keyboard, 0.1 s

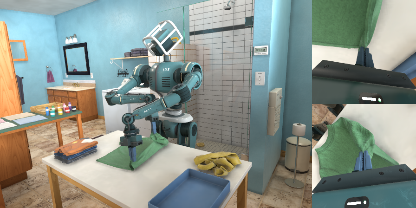R -34 434 1262, 9 97 -22, 36 -23 -90, 3. L -143 488 1005, 6 98 -21, 85 -16 -50, 2. Base. Camera 1382, -1 20 98, 100 5 0

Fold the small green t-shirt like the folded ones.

R> a6 f6 w4 k1 e1 z2 L> a4 f1 w2 k1 l1 x2
